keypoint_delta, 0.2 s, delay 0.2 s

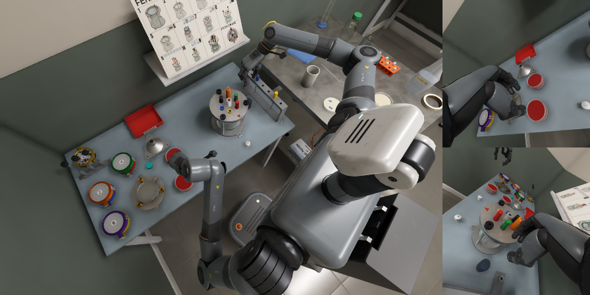R 123 792 719, -4 100 -2, -90 -4 -44, 32, tips 16 23 123, 26 71 125, 6 71 124, -13 40 67. L -166 799 263, -1 100 -1, 79 1 -61, 37, tips 17 -20 124, 26 -73 125, 6 -73 125, -13 -40 66. Base. Camera 1043, -2 92 40, 100 2 0

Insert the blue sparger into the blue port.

R545536574508500490499502519t500500500i500500500m500500500r500500500 L500500500504500497497500502t500500500i500500500m500500500r500500500 B500500500
